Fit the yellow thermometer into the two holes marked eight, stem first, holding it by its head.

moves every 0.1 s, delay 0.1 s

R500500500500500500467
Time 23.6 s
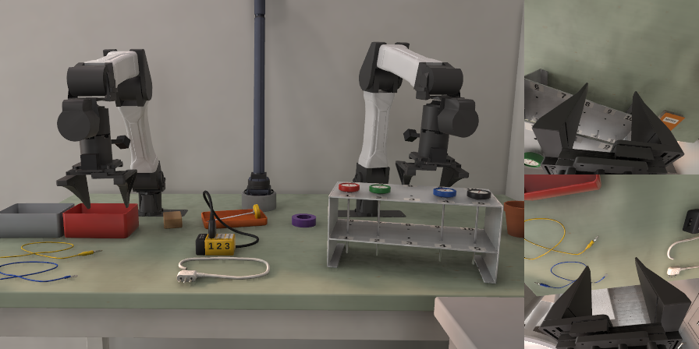C511 R419563484500600504600500497075 L588563506499600501600501498075

R502498500
R506496500499500500500
R521487501495499499500
R543475504491497498500
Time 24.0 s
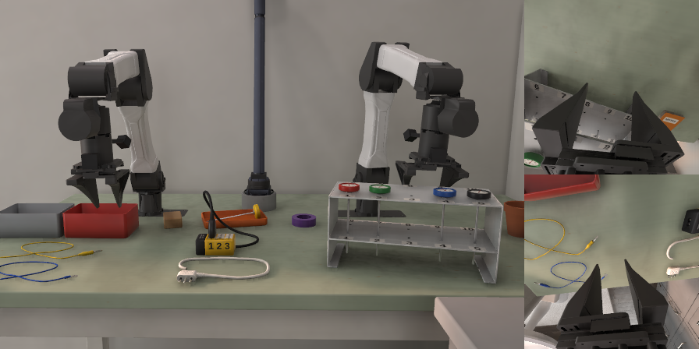C511 R422562484501600503600499497042 L588563506499600501600501498075

R564466512489495497500
R575465522490495495500
R579472533494495495500
R579484543500495496500
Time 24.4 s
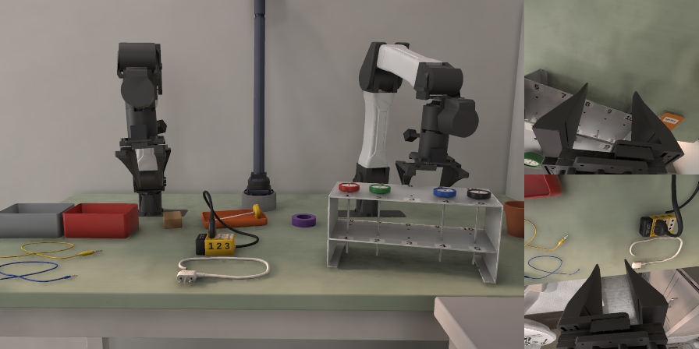C511 R448551491507599490600494505042 L588563506499600501600501498075

R577494553504494498500
R572500560506494499500
R566505567506494499500
R558512570505494499500
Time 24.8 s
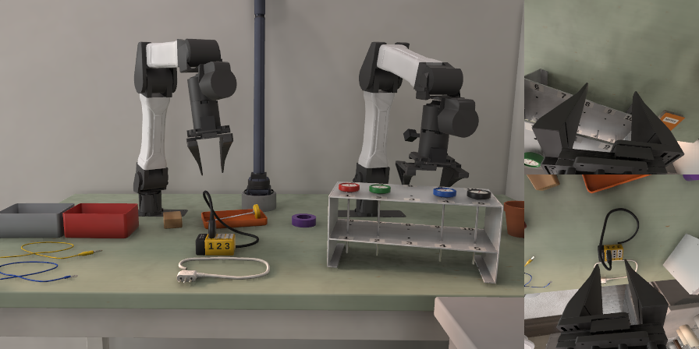C511 R476551511510599496599491513042 L588563506499600501600501498075

R549522574504494499500
R539531574503494498500
R528537565503495498500
R516539548502497498500
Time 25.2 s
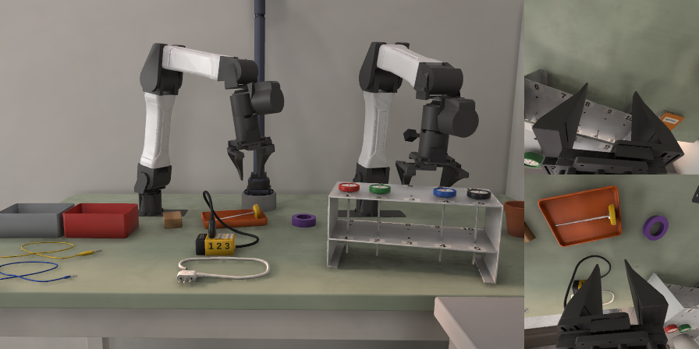C511 R492561537512599502597488520042 L588563506499600501600501498075

R508532530501498498500
R502520516
R501508506
hold
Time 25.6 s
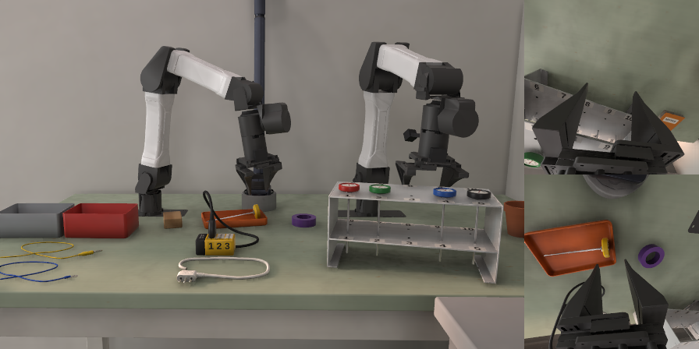C511 R494570545513599503597487522042 L588563506499600501600501498075

hold
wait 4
R497506503500503500494
R494514504500505500500
R493521505500506500500
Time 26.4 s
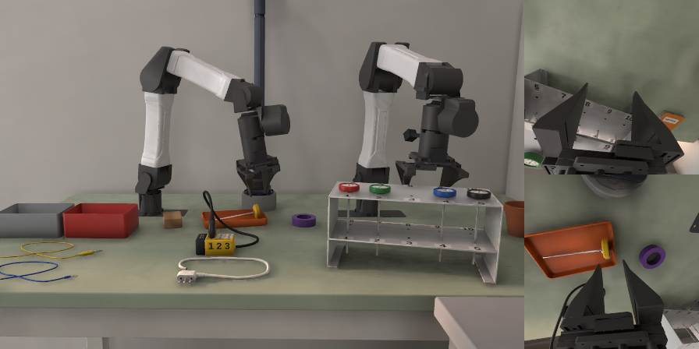C511 R494572545513599502597487520036 L588563506499600501600501498075

R496523504500505500500
R499518502
R501512501
R501507501
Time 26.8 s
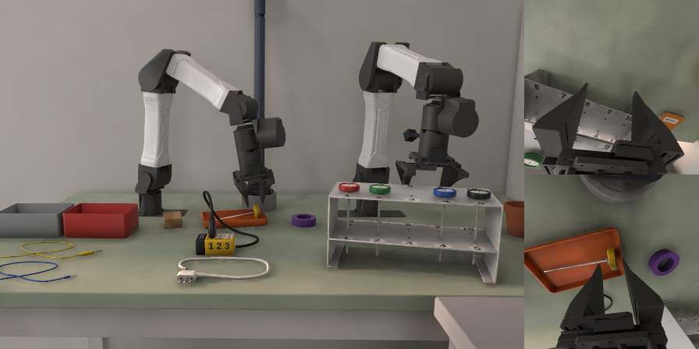C511 R492579547514599502598486515036 L588563506499600501600501498075

hold
hold
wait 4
R499503500500500501464
hold
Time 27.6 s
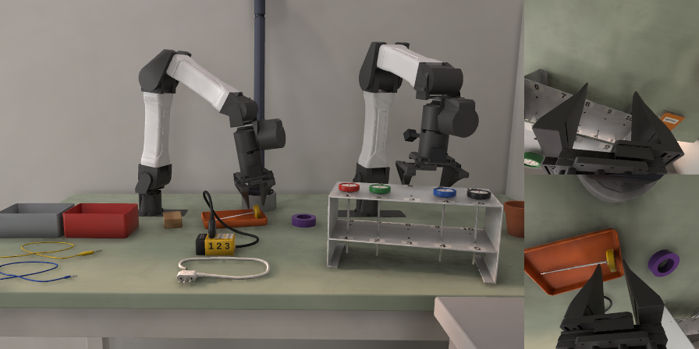C511 R493580546514599502598486515030 L588563506499600501600501498075

R499503501
hold
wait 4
R499500500 L500500500500500500491
R499494500
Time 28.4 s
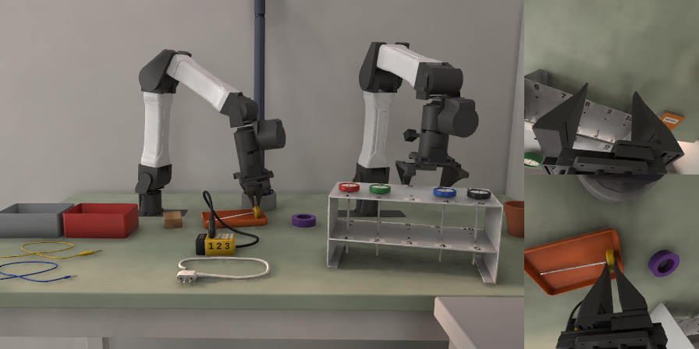C511 R493580547514599502598486515011 L588563506499600501600501498075

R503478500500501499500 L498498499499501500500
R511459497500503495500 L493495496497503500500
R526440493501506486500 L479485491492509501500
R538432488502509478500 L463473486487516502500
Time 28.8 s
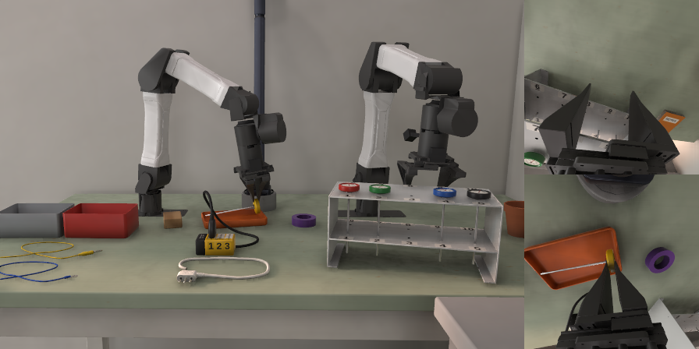C511 R495571546516599502598483512011 L586563505499600500600501495066

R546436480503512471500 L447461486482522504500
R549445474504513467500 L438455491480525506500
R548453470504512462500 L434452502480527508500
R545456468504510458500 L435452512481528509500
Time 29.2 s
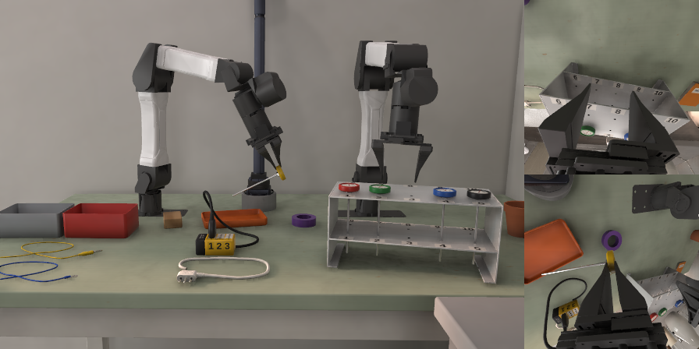C511 R512549538552586502586449496011 L566549500490597478594502467066

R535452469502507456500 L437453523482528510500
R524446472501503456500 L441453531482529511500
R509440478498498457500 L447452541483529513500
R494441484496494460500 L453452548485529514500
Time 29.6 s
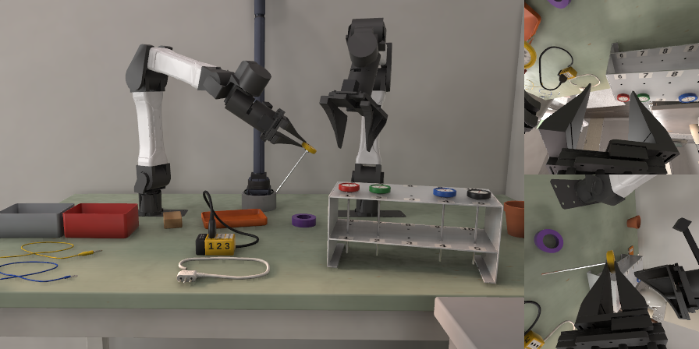C511 R525532527589545498545411488011 L542531509466587464576502435066

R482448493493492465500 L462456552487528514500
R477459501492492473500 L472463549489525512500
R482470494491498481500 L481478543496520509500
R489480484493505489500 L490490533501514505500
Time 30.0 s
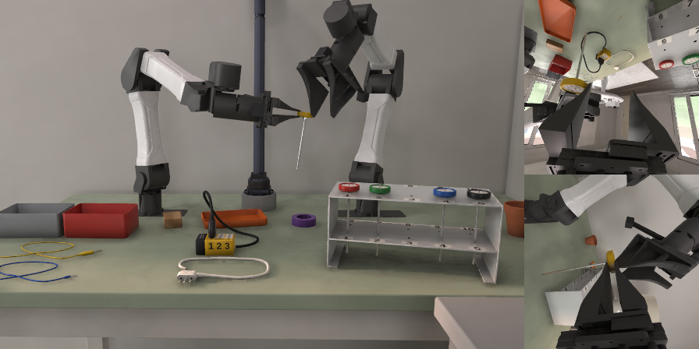C511 R519516530599507515508400495011 L529514522442571460553496415066

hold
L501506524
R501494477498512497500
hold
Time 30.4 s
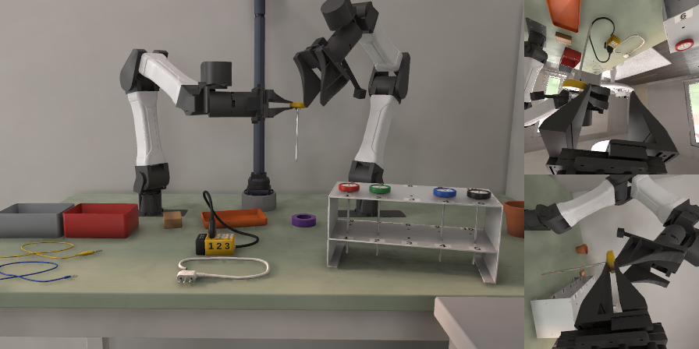C511 R517514531598502518503400498011 L527511524438567460549494413066

hold
hold
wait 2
L496507530507506499494
L488505537505506500500
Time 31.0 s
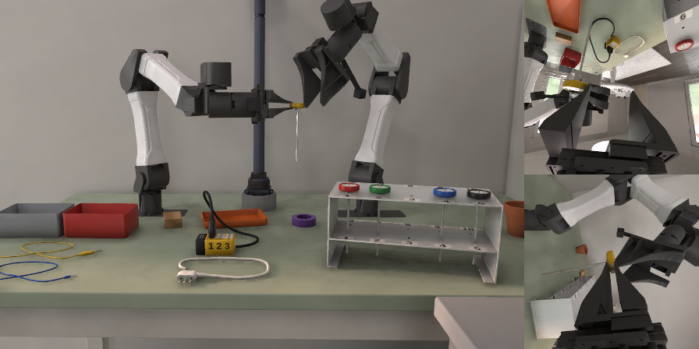C511 R517514531598502518502400498011 L526511525438567459549493413059

L479505539504506501500
L470505538506508503500
L467506533
L465507528
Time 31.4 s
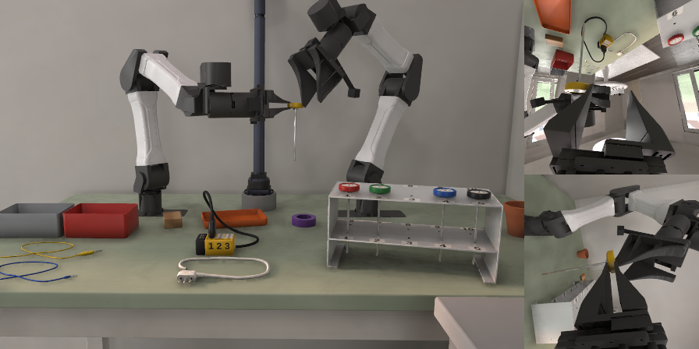C511 R515514533597502523502400498011 L525510527444565449554483418059

hold
L468506527
hold
L468506527514514508500
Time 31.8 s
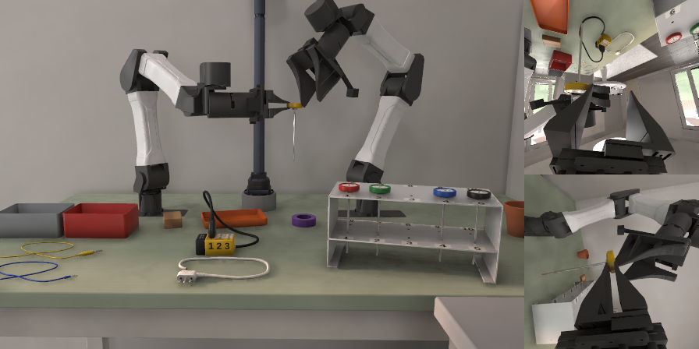C511 R515514533597502524502400498011 L524511527445566448554481418059

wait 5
L469505527
L471506525
L477506519515514508500
L484507513516514507500
L493507505515512506500
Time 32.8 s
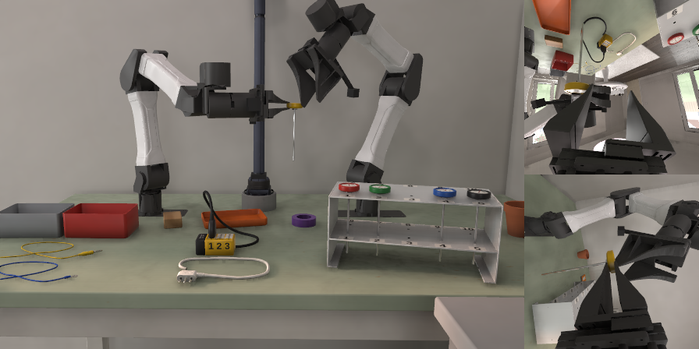C511 R515514533597502523503400498011 L525511526443567453552485416059

L501506499513510505500
L508507494512508503500
L515507492511506502500
L519505491
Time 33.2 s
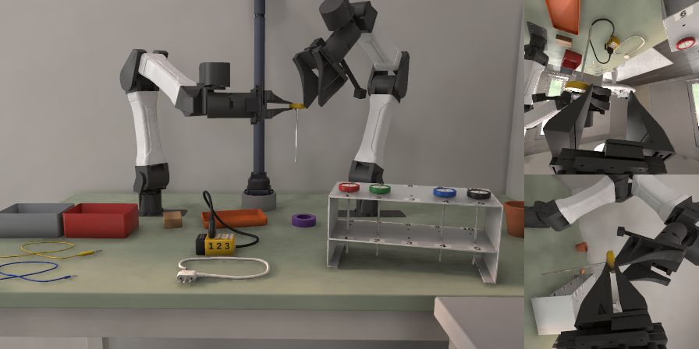C511 R517514528599502514502400498011 L528513521438569464546495411060

L519501489505502501500
L513499491
L507499495502500500500
L503500498
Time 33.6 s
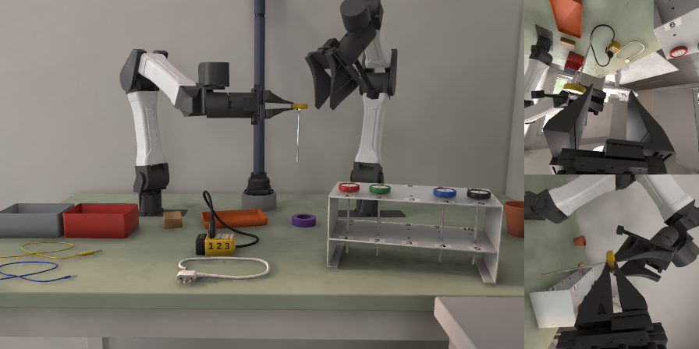C511 R517514527599502510502400498011 L534513518437571468545499411060

hold
hold
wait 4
L500499504500500500506
L499499509
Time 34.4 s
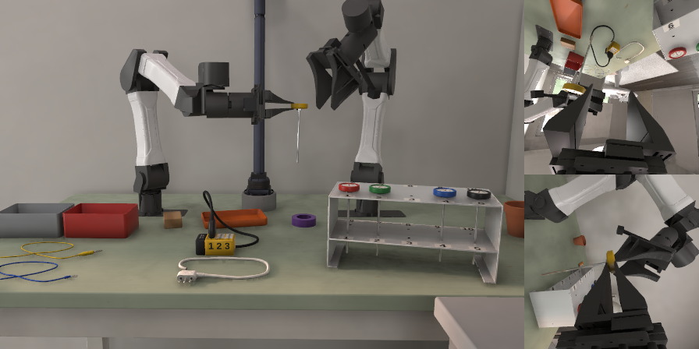C511 R517514527599502510502400498011 L534513518437571468545500411061

L498499519
L494500528
L488500533
L484500530
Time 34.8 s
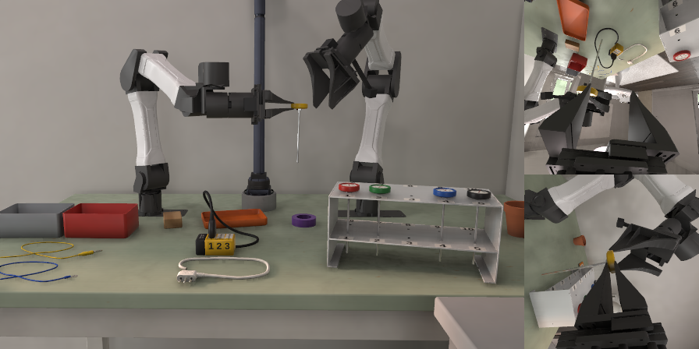C511 R517514526599502510502400498011 L531513527437571468545500411066

L485500521
L490500511
L495500506
hold
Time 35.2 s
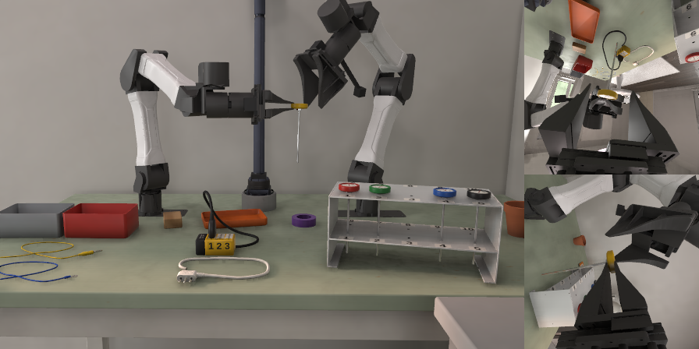C511 R517514526599502510502400498011 L527513533437571468545500411066

hold
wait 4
L493499497497500503494
L486498494494500506500
L480498491493500507500
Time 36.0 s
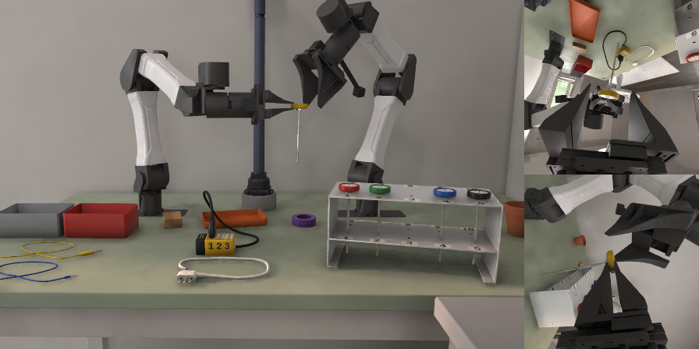C511 R517514526599502510502400498011 L526513533436569467545499411060

L480499491495500505500
L483499492497500503500
L489500495
L494501497
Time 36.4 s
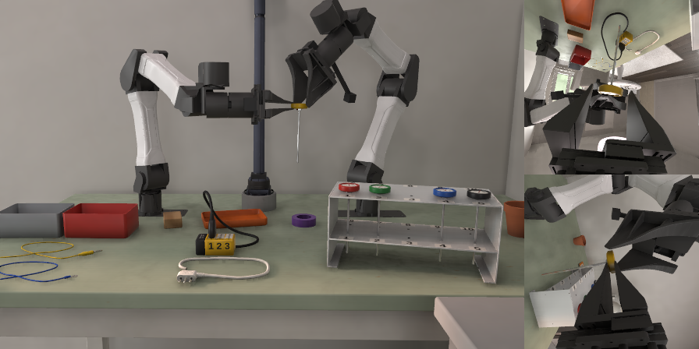C511 R517514526599502510502400498011 L519512530432563463545496411060

hold
hold
hold
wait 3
L499501500500500500460
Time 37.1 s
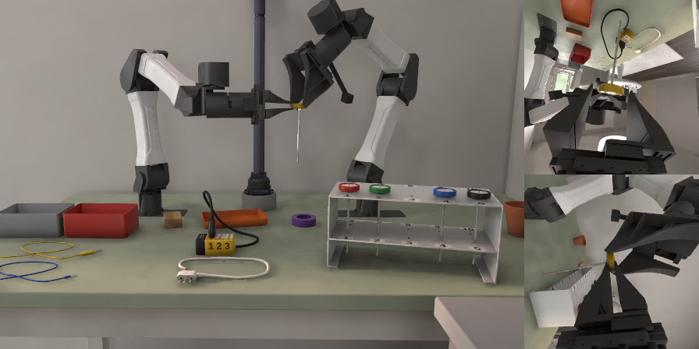C511 R517514526599502510502400498011 L518512529431562463545496411060

L499501500500500500460
L499501499500500500460
L499501499500500500490
L499501500500500500490
L499501499500500500490
hold
hold
L499501500
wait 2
R500493496498502498530
hold
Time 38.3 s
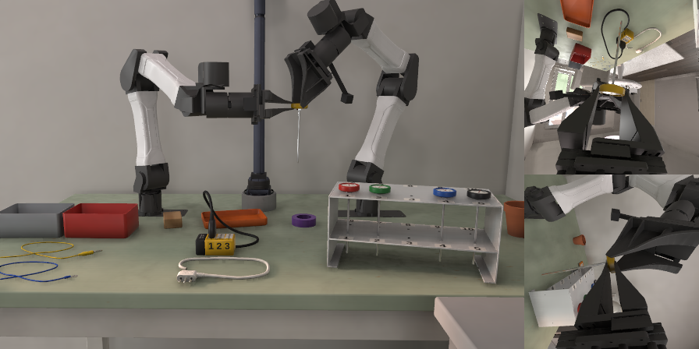C511 R517514526600502510502400498011 L518512529431562463545496411038

hold
hold
hold
hold
R495493496
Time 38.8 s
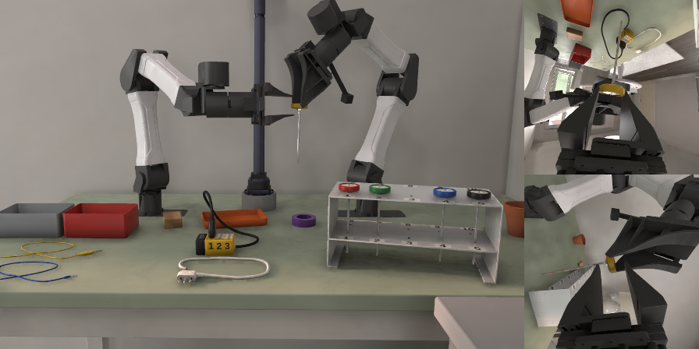C511 R517514526600502509502400498041 L518512529431562463545496411038

R486493496
R471494496
R456498497
R454500498 L500500497500499499500
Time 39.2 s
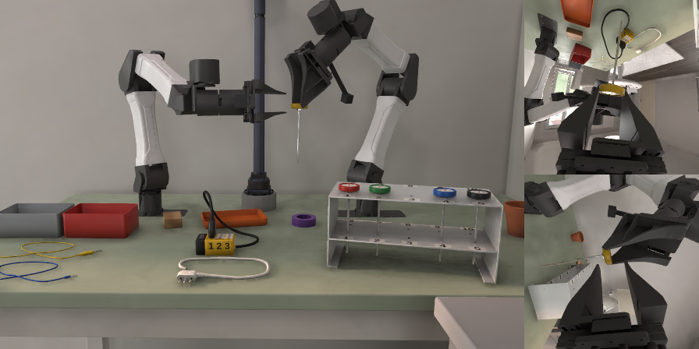C511 R510512524600500508500400500041 L518512529431562463545496411038

R463501499 L502500491500497499500
R476501501 L511499474501490499500
L525496449502479499500
L542494432502471498500
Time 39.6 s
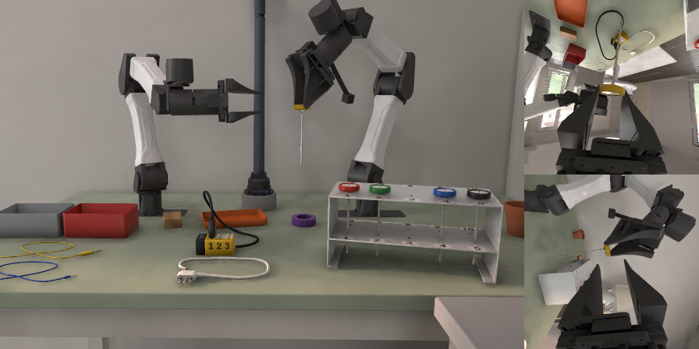C511 R498512524600500508500400500041 L521513523436564458552497415038

L558495426503468498500
L570498431504468498500
L576499439504469499500
L578500451503471500500
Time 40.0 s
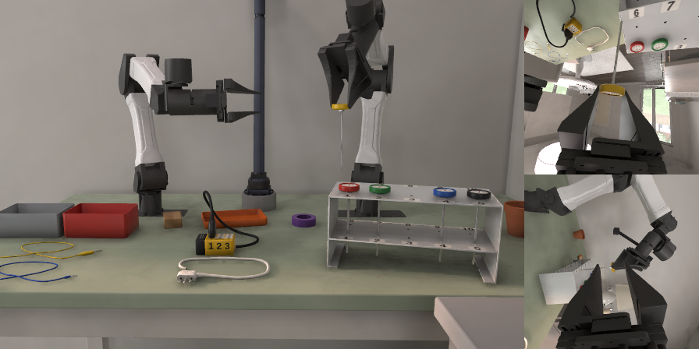C511 R498512524600500507500400500041 L543512496459568439582498442038

L579500463503473501500
L565501477502480501500
L541500488501488500500
L519500496501494500500
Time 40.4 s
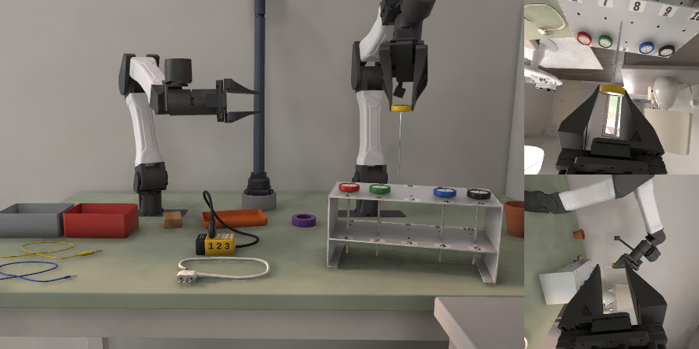C511 R498512524600500507500400500041 L570513483480571432596500472038

L506499499
hold
L501499499
hold
R499501501
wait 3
L502503491498500501500
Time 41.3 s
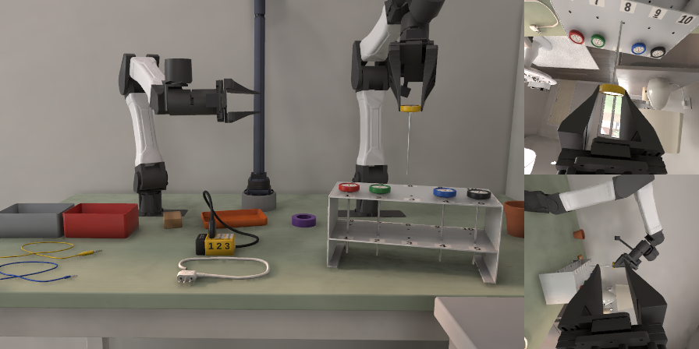C511 R498512524600500507500400500041 L572513483481571432596500473038

L504507484496500501500
L503510485497500501500
L501510491
L500506496
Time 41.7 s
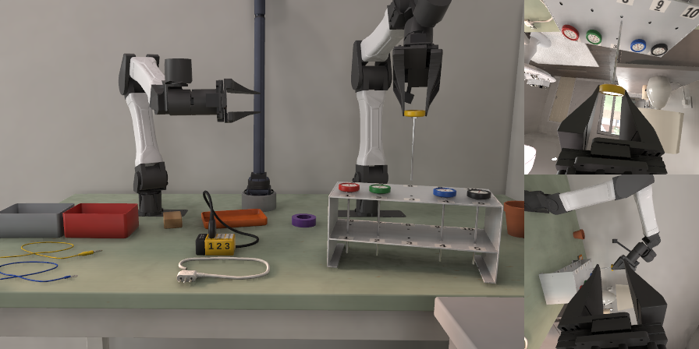C511 R498512524600500507500400500041 L573515478481569430596500473038

hold
L500500499499500501500
hold
hold
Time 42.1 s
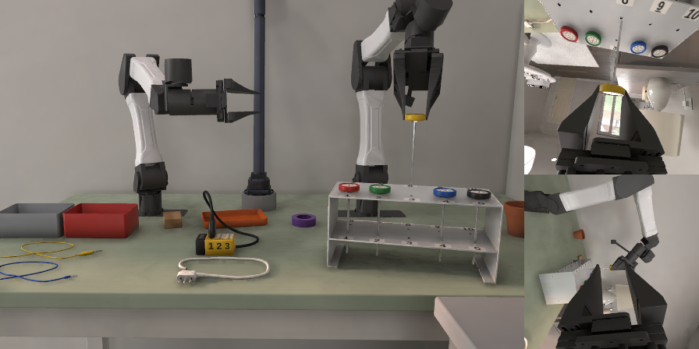C511 R498512524600500507500400500041 L573517478481569430596501474038

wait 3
L499500499
L499502499499500500500
L500504500
L500505500
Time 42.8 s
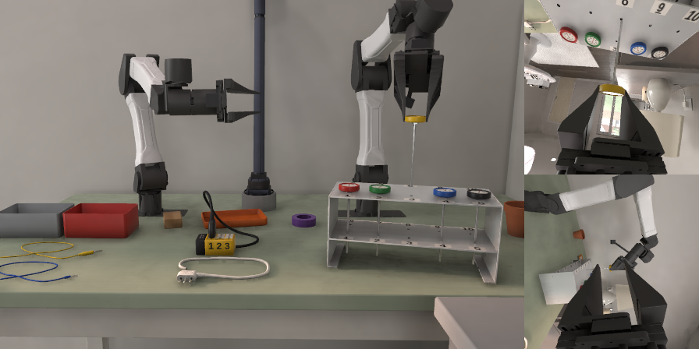C511 R498512524600500507500400500041 L573518478480569430596500473038

L500505500
L501505499
hold
hold
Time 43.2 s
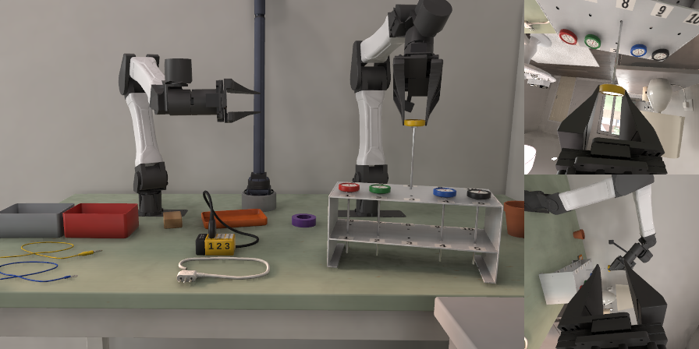C511 R498512524600500507500400500041 L573520478480569430596501473038

hold
L500504499
L500509499
L502519500
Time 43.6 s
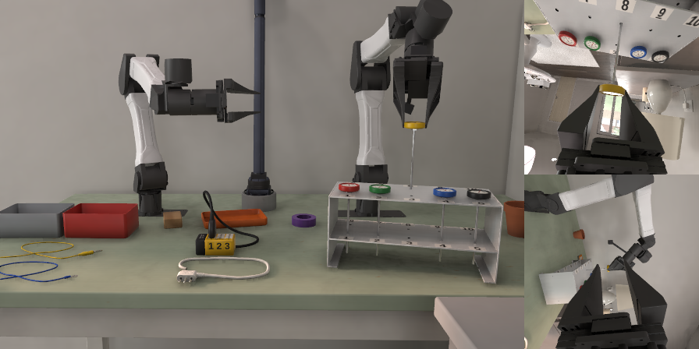C511 R498512524600500507500400500041 L572522478480569430596501473038

L502527500
L500533500
L500532500
L502524500
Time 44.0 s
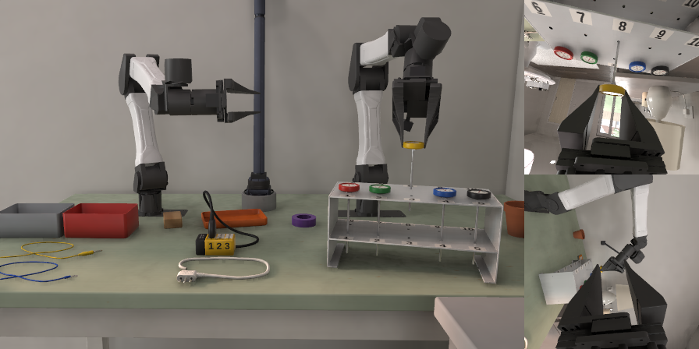C511 R498512524600500507500400500041 L573533478480569430596501473038

L501514499
L500505499
hold
hold
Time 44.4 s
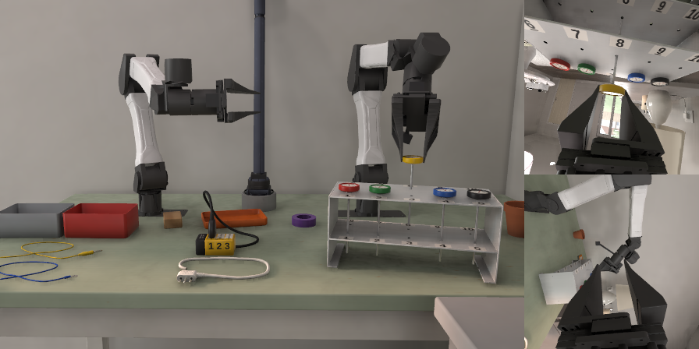C511 R498512524600500507500400500041 L573537478480569430596501473038

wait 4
L500500501
L500503501497500499500
L500505501
L500506501
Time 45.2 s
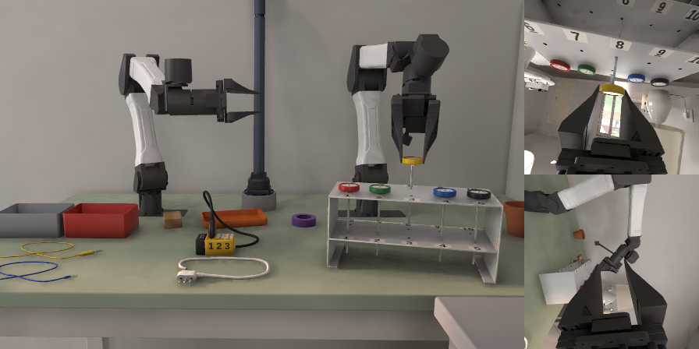C511 R498512524600500507500400500041 L572538478480568429596500473038

L500506500
L501506499
hold
L500501500
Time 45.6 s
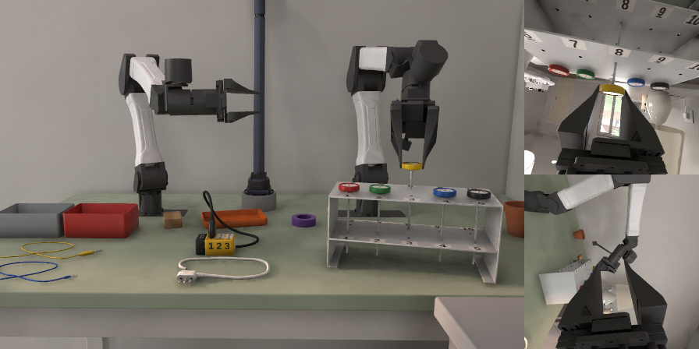C511 R498512524600500507500400500041 L573541478480568429596500473038

hold
hold
L500503500
L501507500
L501515500
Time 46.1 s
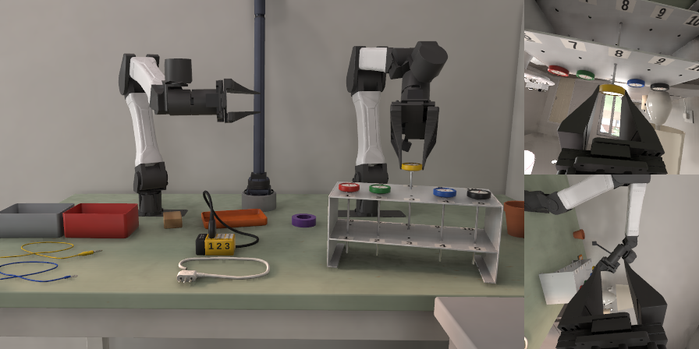C511 R498512524600500507500400500041 L572541478480568429596500473038

L499521500
L500520500
L501515501
L501508501
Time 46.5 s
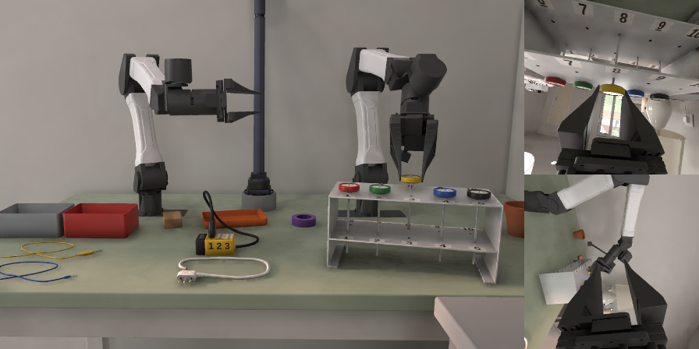C511 R498512524600500507500400500041 L572548478480568429596500473038

L499504501
hold
hold
L501501501500500500518
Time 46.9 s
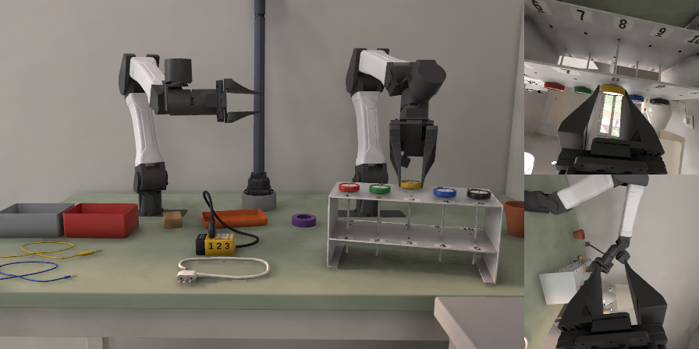C511 R498512524600500507500400500041 L572550478480567429596500473038

hold
hold
hold
L500497503
L502489508
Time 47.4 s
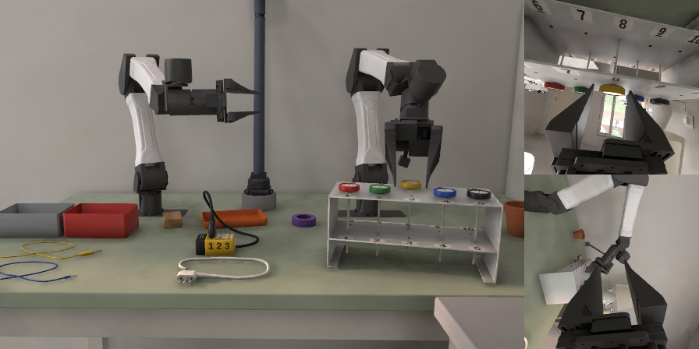C511 R498512524600500507500400500041 L573549479480567429596500474056

L503476515
L506461522
L506457523
L505464521
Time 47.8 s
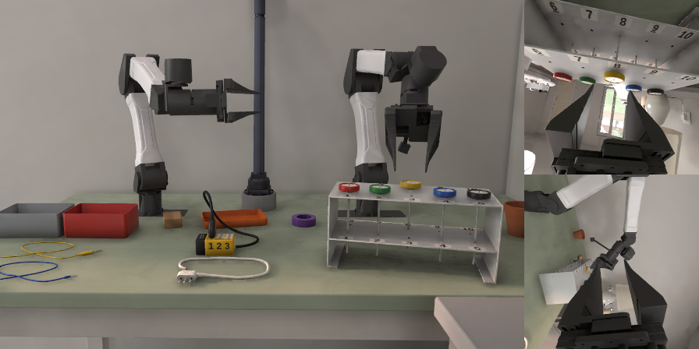C511 R498512524600500507500400500041 L574538485481567429596500474056

L503478514500500500500
hold
hold
hold
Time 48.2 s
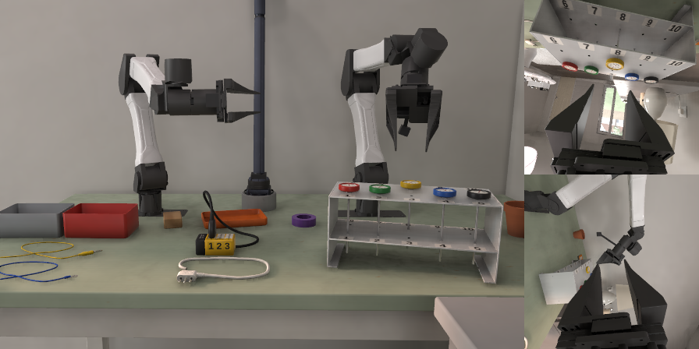C511 R498512524600500507500400500041 L575533489481568429597500474056

L500497501
hold
hold
hold
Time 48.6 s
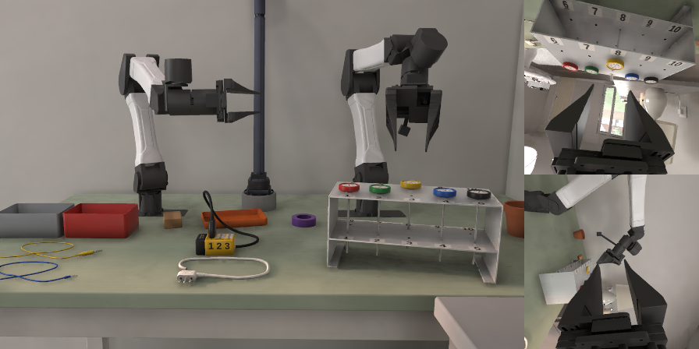C511 R498512524600500507500400500041 L575533489481568429597500474056

hold
hold
hold
